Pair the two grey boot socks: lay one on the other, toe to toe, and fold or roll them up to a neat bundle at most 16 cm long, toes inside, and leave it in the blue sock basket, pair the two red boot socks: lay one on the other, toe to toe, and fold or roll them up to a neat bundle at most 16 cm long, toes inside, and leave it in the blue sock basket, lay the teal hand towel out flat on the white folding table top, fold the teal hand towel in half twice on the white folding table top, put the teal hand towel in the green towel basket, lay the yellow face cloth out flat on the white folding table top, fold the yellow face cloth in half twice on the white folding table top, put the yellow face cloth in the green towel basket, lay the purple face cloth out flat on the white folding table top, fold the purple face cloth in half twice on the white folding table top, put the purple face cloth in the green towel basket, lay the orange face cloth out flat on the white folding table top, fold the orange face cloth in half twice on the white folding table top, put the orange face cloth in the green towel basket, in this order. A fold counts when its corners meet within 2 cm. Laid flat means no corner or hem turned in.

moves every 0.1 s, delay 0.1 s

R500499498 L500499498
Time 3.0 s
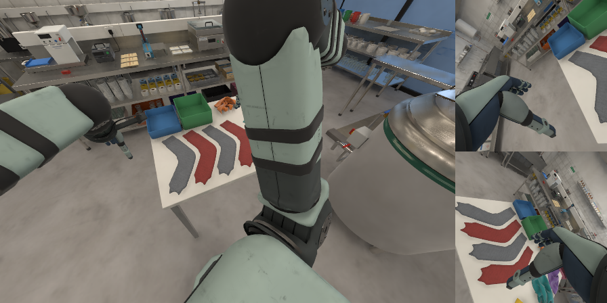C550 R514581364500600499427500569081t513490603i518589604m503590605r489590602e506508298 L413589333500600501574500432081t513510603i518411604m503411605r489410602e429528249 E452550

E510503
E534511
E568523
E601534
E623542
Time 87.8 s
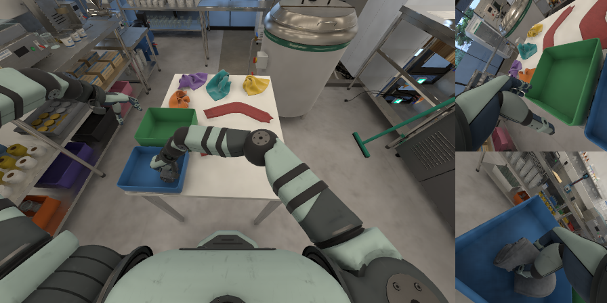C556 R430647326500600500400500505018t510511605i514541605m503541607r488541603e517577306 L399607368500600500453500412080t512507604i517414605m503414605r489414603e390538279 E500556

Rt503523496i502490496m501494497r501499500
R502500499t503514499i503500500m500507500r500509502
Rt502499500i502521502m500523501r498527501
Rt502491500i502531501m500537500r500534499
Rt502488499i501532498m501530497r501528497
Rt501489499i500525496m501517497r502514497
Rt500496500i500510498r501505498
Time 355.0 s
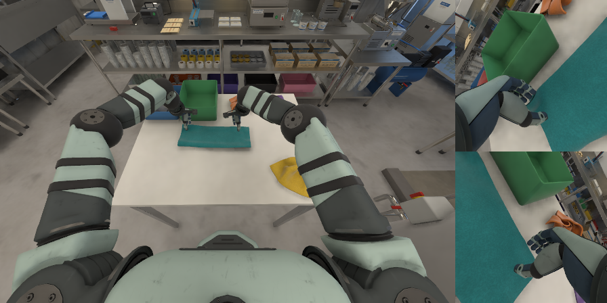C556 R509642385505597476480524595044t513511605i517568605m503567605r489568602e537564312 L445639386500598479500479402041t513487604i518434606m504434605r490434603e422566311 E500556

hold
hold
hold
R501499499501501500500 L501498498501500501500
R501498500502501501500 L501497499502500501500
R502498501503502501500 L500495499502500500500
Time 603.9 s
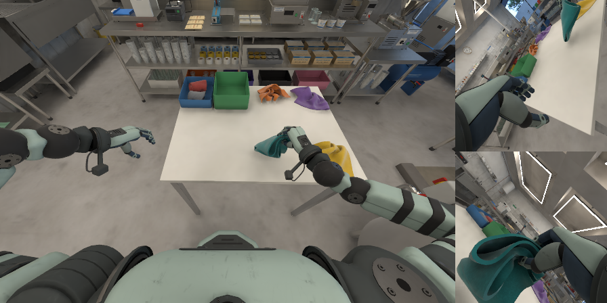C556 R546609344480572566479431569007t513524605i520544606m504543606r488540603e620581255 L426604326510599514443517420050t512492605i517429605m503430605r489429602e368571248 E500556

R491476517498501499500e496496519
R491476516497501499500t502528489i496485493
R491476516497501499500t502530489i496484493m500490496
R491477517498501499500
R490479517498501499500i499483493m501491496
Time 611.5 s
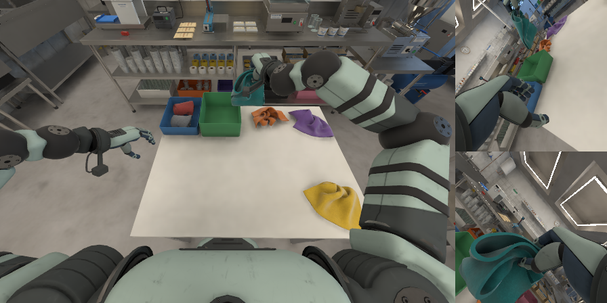C556 R519574382489581558484441580007t512522606i518543606m502541606r489539602e587560301 L426604326511599514443517420050t512492605i517429605m503430605r489429602e368571248 E500556

hold
hold
hold
hold
R498499501
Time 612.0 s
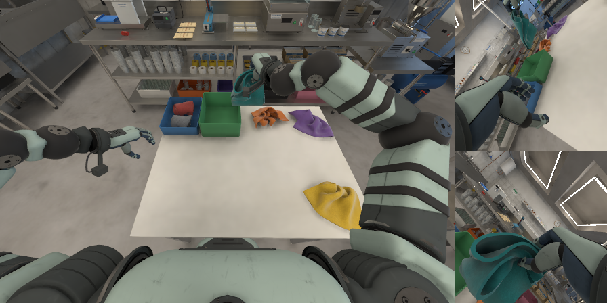C556 R519574382489581558484441580007t512522606i518543606m502541606r489539602e587560301 L426604326511599514443517420050t512492605i517429605m503430605r489429602e368571248 E500556

R495499503
R489499508501499500500
R484499512
R480500516501498501500
R478500517501498501500
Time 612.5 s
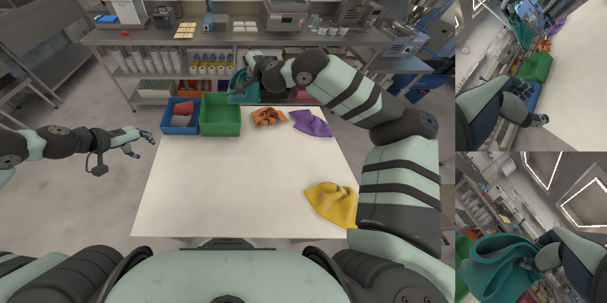C556 R513574387488581558483441579007t512523606i518543606m502541606r489539602e583559304 L426604326511599514443517420050t512492605i517429605m503430605r489429602e368571248 E500556

R478500518501498500500
R479500519502498500500
R481500519
R482501519501498501500e477505508
R483500519502498501500e477505507
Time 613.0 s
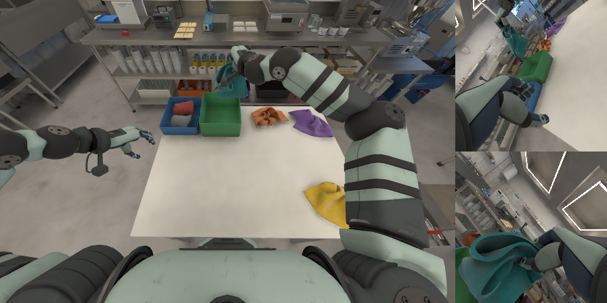C556 R501575398486580559481440577007t512523606i518543606m501541606r489539602e571559308 L426604326511599514443517420050t512492605i517429605m503430605r489429602e368571248 E500556

R484501519502498501500e475504508
R484501520502498500500e473503506
R484504522502497500500
R484508523502497501500
R485512524502497501500
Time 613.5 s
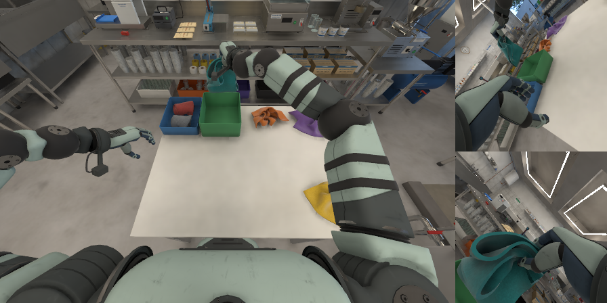C556 R492577410483578560478438575007t513523606i519543606m501541606r489539602e558561312 L426604326511599514443517420050t512492605i517429605m503430605r489429602e368571248 E500556

R486515522
R489517520502498500500
R492519513502497500500
R497521507
R500523503501499501500
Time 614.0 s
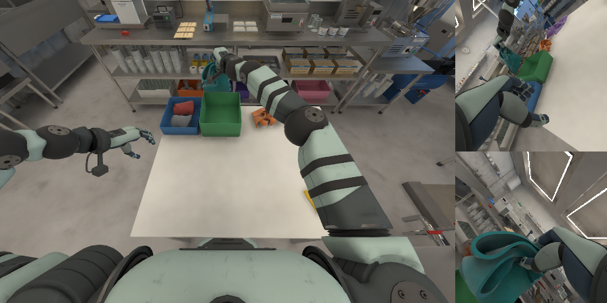C556 R486587420479577560474436573006t513523606i519543606m501541606r489539602e541566313 L427604326511599514443517420050t512492605i517429605m503430605r489429602e369571248 E500556

R500526501501500501500i497484492
R500529501
R501531500
R501532499m503491495
R502530498
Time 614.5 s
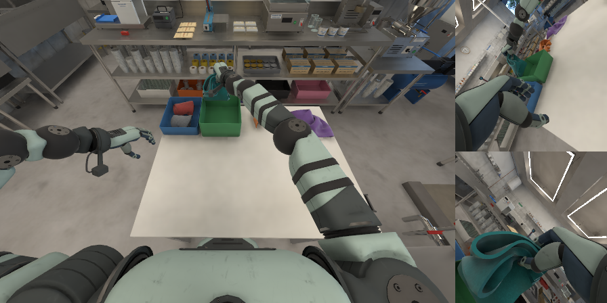C556 R485602422479577561475436572006t513523606i519544606m502541606r489539602e536575312 L427604326511599514443517420050t512492605i517429605m503430605r489429602e368571248 E500556

R503527496500503502500i496483492
R505524492499507505500
R508522486498511507500e522518501
R512521481497513509500
R513518480496513509500
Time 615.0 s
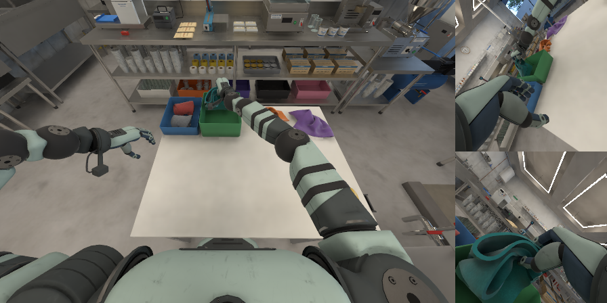C556 R487616419481576561488436576007t514524606i520543606m506542607r489539602e540584312 L427604326511599514443517420050t512492605i517429605m503430605r489429602e368571248 E500556

R512516481495513508500
R510512484496512507500
R509510486496511507500
R507507490497508505500
R504504493498505503500
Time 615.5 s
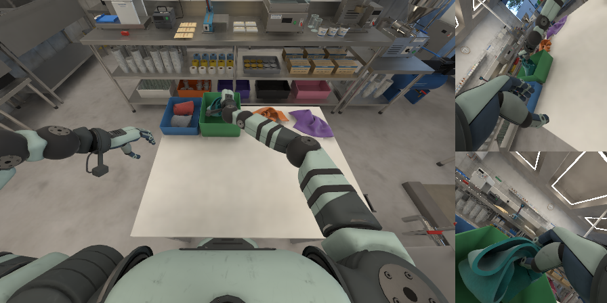C556 R492624411483578560514442580007t513523606i520543606m507542607r489539602e549591312 L427604326511599514443517420050t512492605i517429605m503430605r489429602e368571248 E500556

hold
hold
hold
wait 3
R502499497
R503500496499501500500
